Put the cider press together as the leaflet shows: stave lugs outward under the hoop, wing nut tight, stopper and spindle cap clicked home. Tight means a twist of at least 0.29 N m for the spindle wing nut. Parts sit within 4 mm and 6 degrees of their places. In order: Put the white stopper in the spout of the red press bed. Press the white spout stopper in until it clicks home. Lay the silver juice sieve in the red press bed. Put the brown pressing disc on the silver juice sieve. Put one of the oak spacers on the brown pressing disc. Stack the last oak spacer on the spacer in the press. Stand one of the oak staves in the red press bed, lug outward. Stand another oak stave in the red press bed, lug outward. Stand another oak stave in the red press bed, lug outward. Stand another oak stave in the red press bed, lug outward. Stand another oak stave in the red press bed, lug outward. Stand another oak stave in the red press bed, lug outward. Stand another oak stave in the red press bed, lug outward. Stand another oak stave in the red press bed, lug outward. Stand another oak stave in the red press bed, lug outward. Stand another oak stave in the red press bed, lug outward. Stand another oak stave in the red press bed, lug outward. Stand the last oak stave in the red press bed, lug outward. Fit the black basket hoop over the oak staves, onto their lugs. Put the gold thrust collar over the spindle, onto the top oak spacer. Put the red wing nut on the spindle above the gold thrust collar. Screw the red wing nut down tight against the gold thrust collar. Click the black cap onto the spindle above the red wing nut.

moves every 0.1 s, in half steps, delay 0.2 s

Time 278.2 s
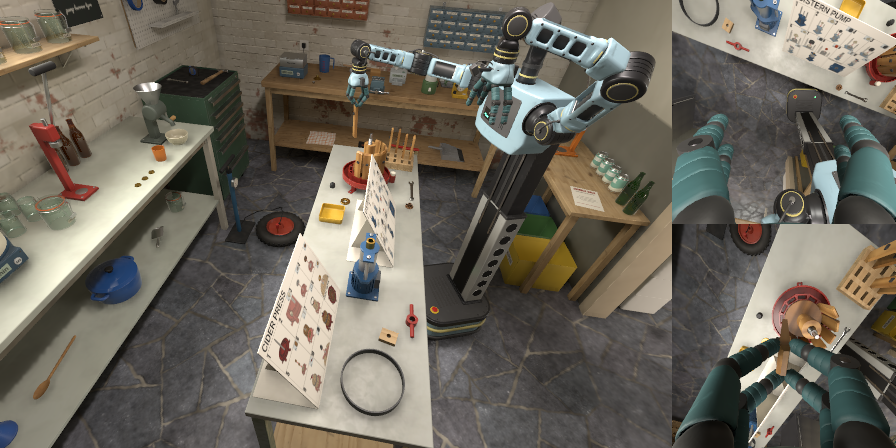C542 R531652626502600500594498534007t519490631i519513631m481507629r481493629e601613652 L616597489500600500480500598112t519566631i519434631m481434631r481566631e687563467

R502502501t499508497i501488495m501498499r501502499
Rt499506498i501490496m501500500r501500500
Ri501489496m501500500r501500500
Rt499507497i501488495m501499500r501500500
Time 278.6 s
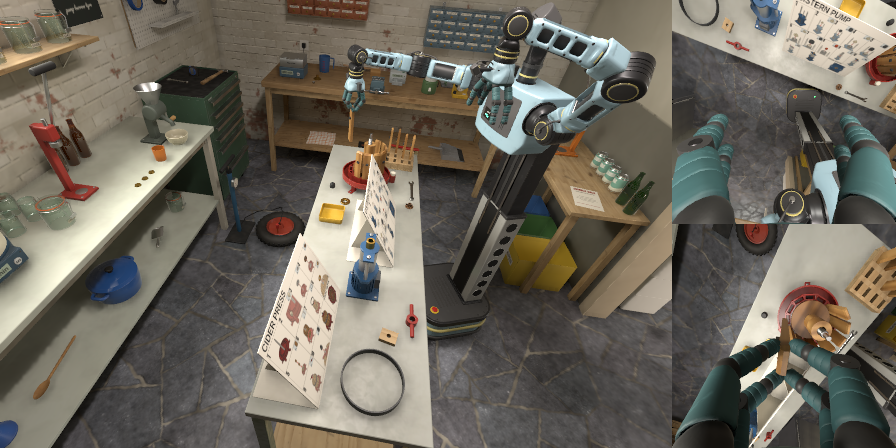C542 R529655624500600500593500537007t519490631i519513631m481507629r481493629e600614649 L617597489500600500480500598112t519566631i519434631m481434631r481566631e687563467

Ri501488495m501499500r501500500
hold
hold
hold
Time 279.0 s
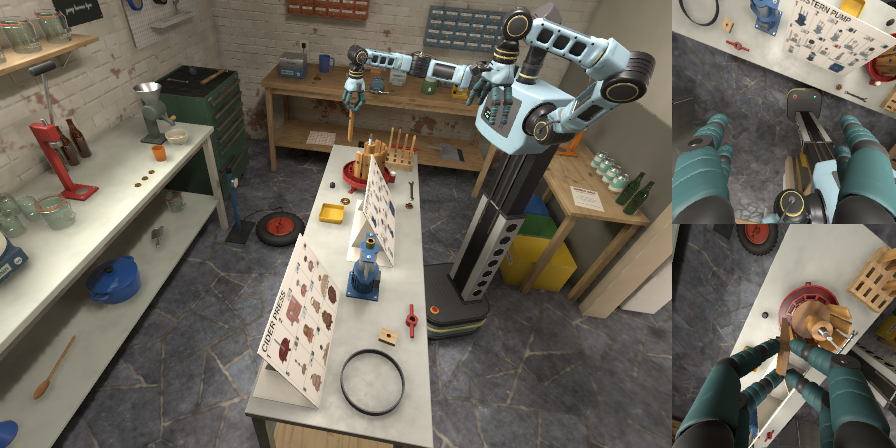C542 R529655624500600500593500537007t518490631i519513631m481508630r481492630e600614649 L616597489500600500480500598112t519566631i519434631m481434631r481566631e687563467

hold
R504498501
R504498501
hold
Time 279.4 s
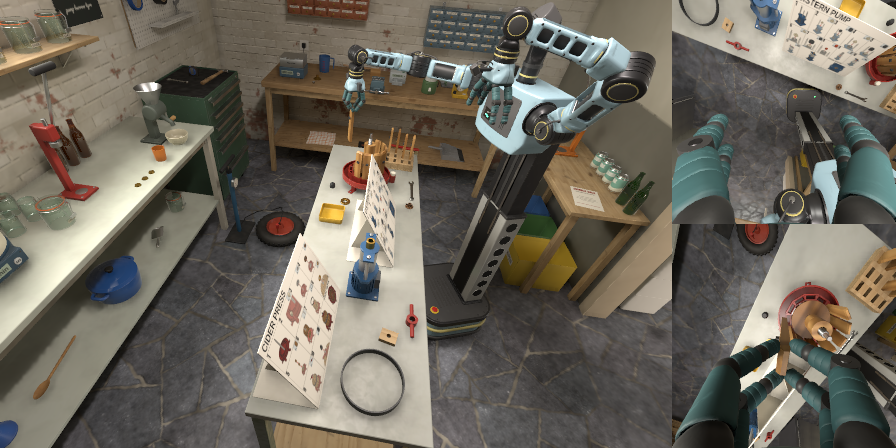C542 R529655624500600500593500537007t518490631i519513631m481508630r481492630e600614649 L616597489500600500480500598112t519566631i519434631m481434631r481566631e687563467

hold
R508502493498488501500
R513514486498476499500
R516546485498474499500
R515580487499482498500
R514608492500492500500
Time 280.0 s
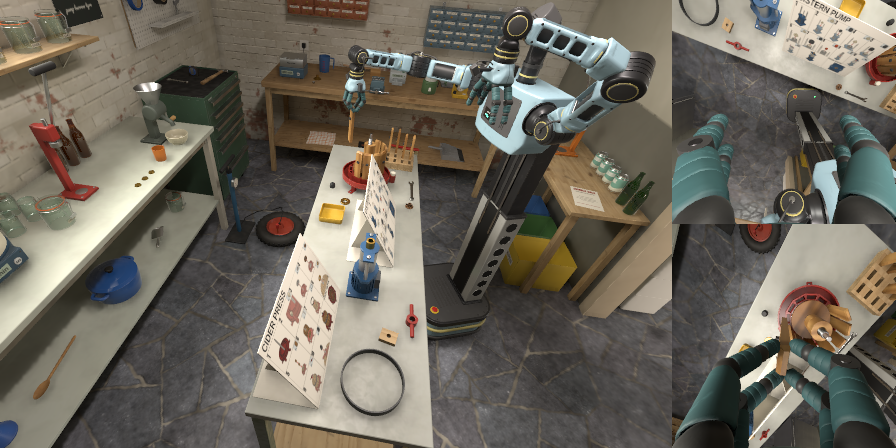C542 R529656623500600500591500542007t518490631i519513631m481508630r481492630e601614650 L616597489500600500480500598112t519566631i519434631m481434631r481566631e687563467

R515620496t500508496i501487494m501498499r501501499
R516620497t500509496i501485493m501497499r501503499
R518610497i501484493m501496498r501504499
R516592497i501485493
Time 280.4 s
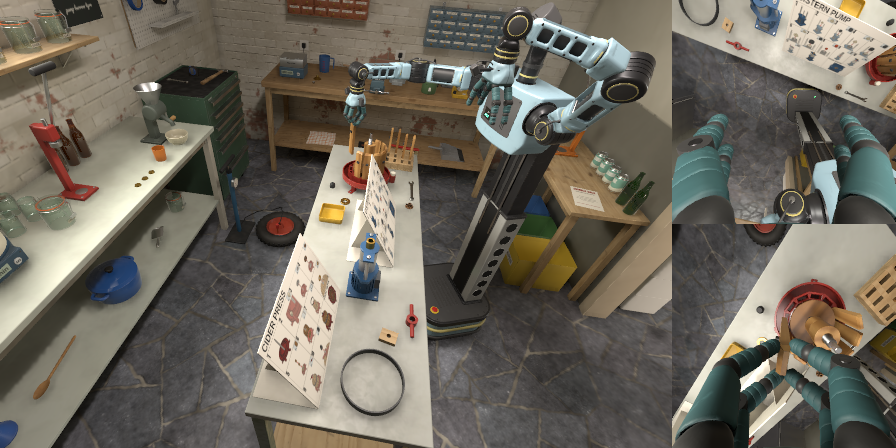C542 R532676621501600500587500549007t519490630i519513631m481508630r481492629e602624653 L616597489500600500480500598112t519566631i519434631m481434631r481566631e687563467

R514570498
R510542499
hold
hold
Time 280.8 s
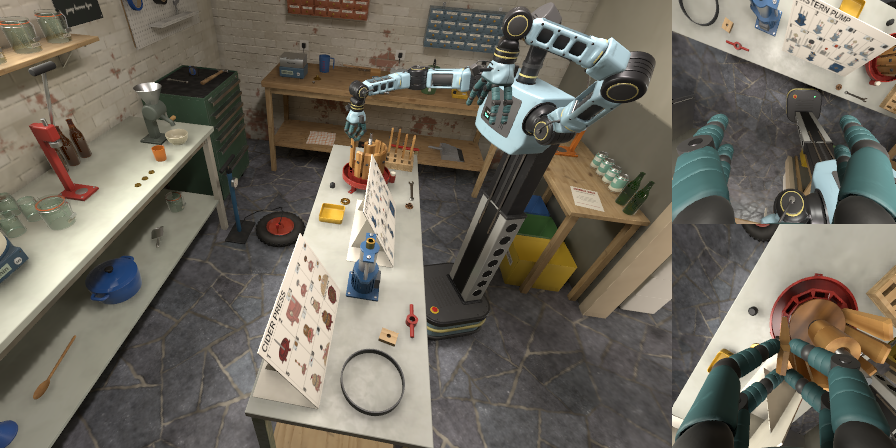C542 R534692621501600500587500549007t519490630i519513631m481507629r481493630e603630654 L616597489500600500480500598112t519566631i519434631m481434631r481566631e687563467

hold
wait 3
R504500501
R506504500498498501500
R508508498
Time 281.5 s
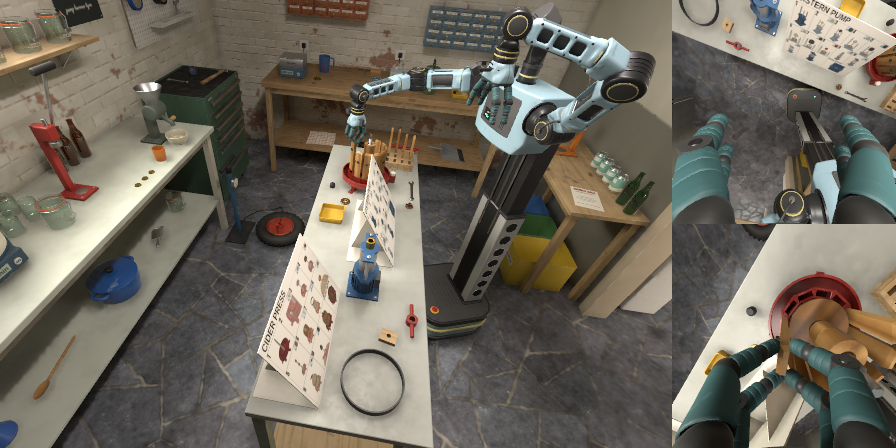C542 R534693621500600499587500549007t519490630i519513631m481507629r481493630e603630654 L616597489500600500480500598112t519566631i519434631m481434631r481566631e687563467

R508510498
R506510500
R504510501
R504510499
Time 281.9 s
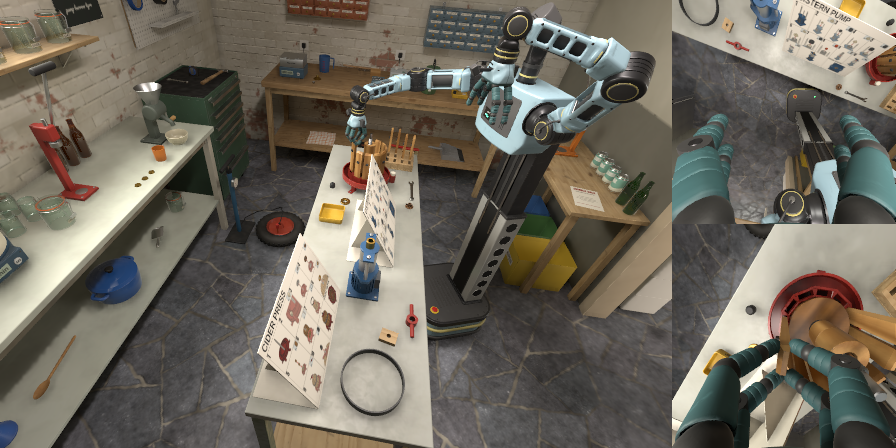C542 R535695620500600499586500550007t519490630i519513631m481507629r481493630e604631655 L616597489500600500480500598112t519566631i519434631m481434631r481566631e687563467

R504512499i501485493m501497499r501503498
R504512499
R504512501
R502512501
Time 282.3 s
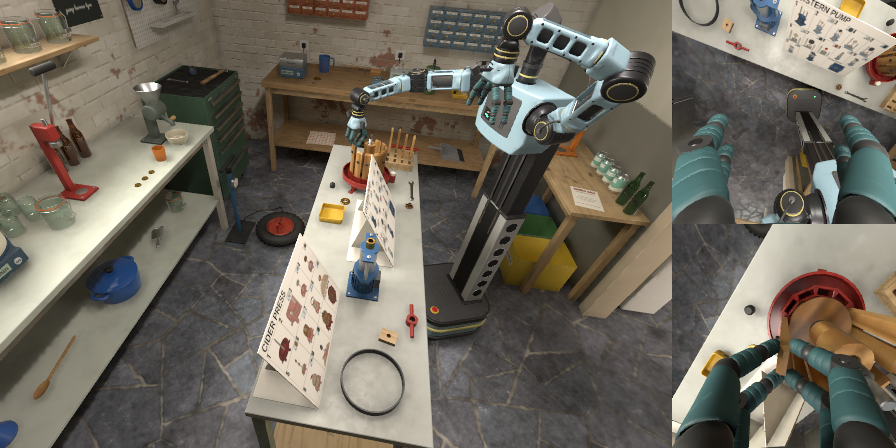C542 R535697620500600499587501550007t519490630i519513631m481507629r481493630e604631654 L616597489500600500480500598112t519566631i519434631m481434631r481566631e687563467

R502512501
R502512499
R504512499498500501500
R504512499
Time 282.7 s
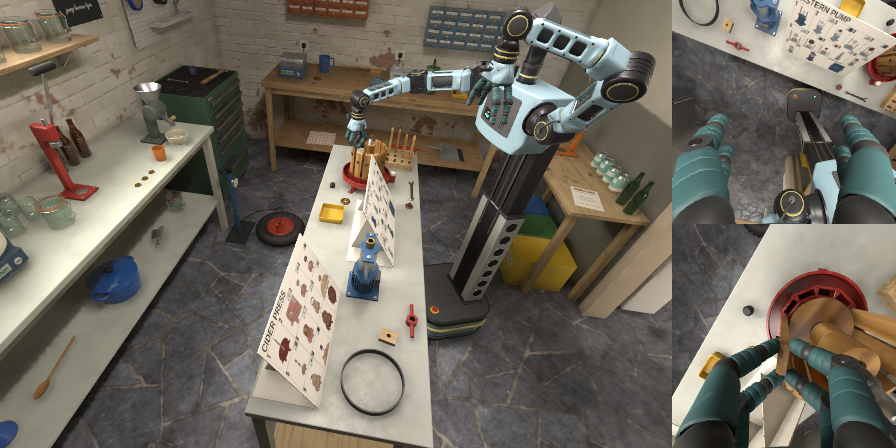C542 R535700621500600499587500550007t519490630i519513631m481507629r481493629e604632654 L616597489500600500480500598112t519566631i519434631m481434631r481566631e687563467

R504510499
R502510499
R502512499
R502512501
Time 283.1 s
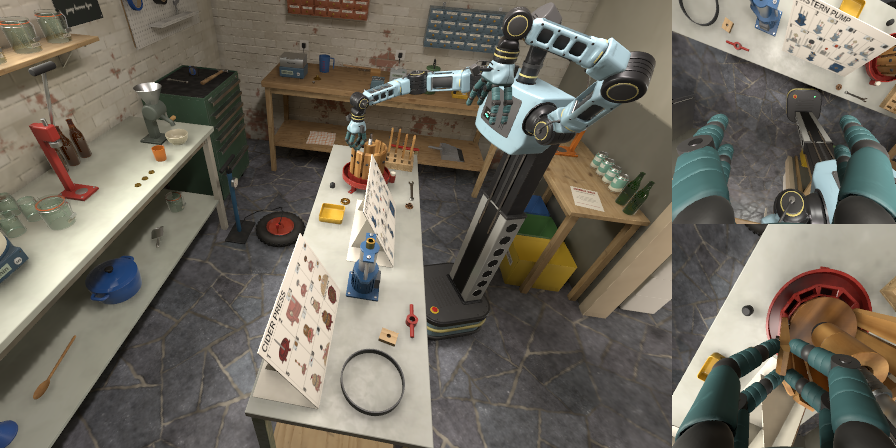C542 R535702620500600498587501550007t519490630i519513631m481507629r481493629e604634653 L616597489500600500480500598112t519566631i519434631m481434631r481566631e687563467

R504512501
R504508501
R504504499
hold
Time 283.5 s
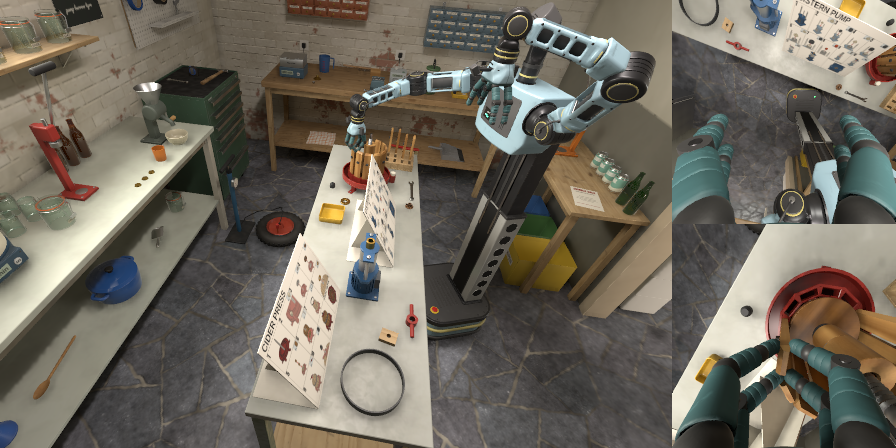C542 R535704621500600498587501550007t519490630i519513631m481507629r481493629e604634653 L616597489500600500480500598112t519566631i519434631m481434631r481566631e687563467

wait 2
R502500501t500507497i500488495m501498499r501502499
Rt500502499i500496499m500499500r500501500
Rt500499500i500501500m500501500r500499500
Rt500497500i500503500m500503500r500497500
Rt500495500i500505500m500506500r500495500
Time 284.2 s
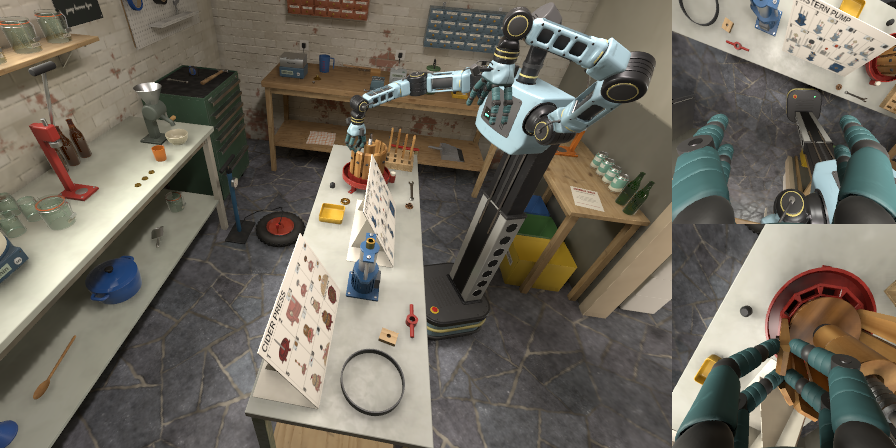C542 R535705620500600498587501550008t519489631i519513631m481507630r481492629e604635653 L616597489500600500480500598112t519566631i519434631m481434631r481566631e687563467

Rt500494500i500506500m500508501r500490501
Ri500503500m500508501
Rr500494501
R502494499
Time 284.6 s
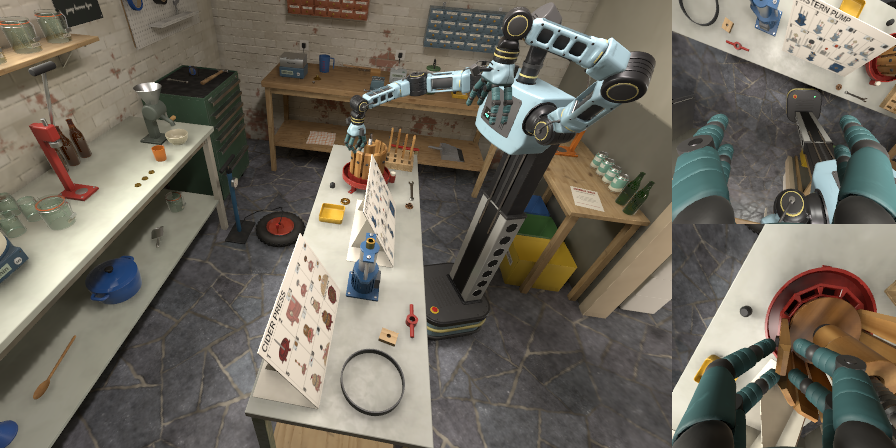C542 R535705620500600498587501550019t519483631i519518631m481514630r481486630e604635653 L616597489500600500480500598112t519566631i519434631m481434631r481566631e687563467

R502474499
R502448499500502500500
R502414501500508500500
R507390502502512499500
